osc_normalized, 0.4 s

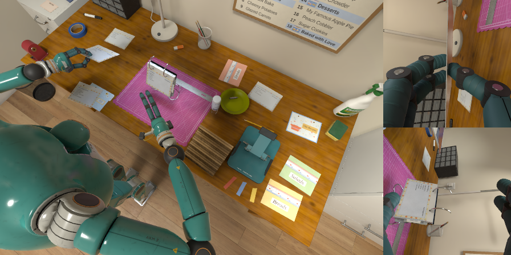R 397 -123 283, 46 88 -15, 17 8 98, 120, tips 0 -69 145, 12 68 146, -12 68 147. L 474 330 220, 92 -29 -26, -30 -11 -95, 0, tips 0 8 145, 12 -6 146, -12 -4 146. Base. Camera 218 -458 948, 28 20 -94, 55 -83 -1

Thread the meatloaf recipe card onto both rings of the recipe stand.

[0.000, 0.000, 0.000, 0.000, 0.000, 0.000, -0.90, 0.000, 0.000, 0.000, 0.000, 0.000, 0.000, 0.000, 0.000, 0.000, 0.425, -0.429, 0.318, -0.015, 0.247, 0.011, 1.00, 0.000, 0.000, 0.000, 0.000, 0.000, 0.000, 0.000, 0.000, 0.000, 0.000, 0.000, 0.000]
